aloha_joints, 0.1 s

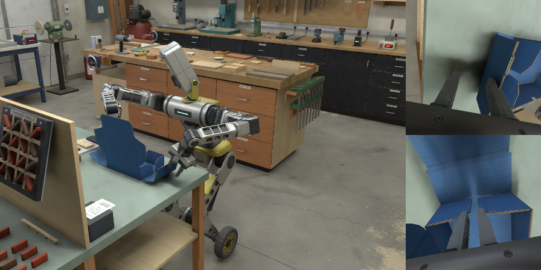R joints 112 33 -103 91 -69 83 -37, 477 -117 875, 3 12 -99, -100 -4 -3, 15. L joints 114 59 -113 89 -51 75 -156, 471 246 868, 0 -50 -87, 1 -87 50, 43. Torso joints 235. Base. Camera 1608 1257 1650, -74 -56 -37, -60 80 1
[1.997, 1.026, -1.969, 1.560, -0.884, 1.311, -2.715, 0.39, 1.950, 0.575, -1.800, 1.581, -1.209, 1.444, -0.646, 0.13, 0.235, 0.000, 0.000, 0.000]

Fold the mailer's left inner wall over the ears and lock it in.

[2.044, 0.984, -1.989, 1.567, -0.855, 1.304, -2.674, 0.63, 1.935, 0.572, -1.809, 1.577, -1.215, 1.434, -0.652, 0.15, 0.234, 0.000, 0.000, 0.000]
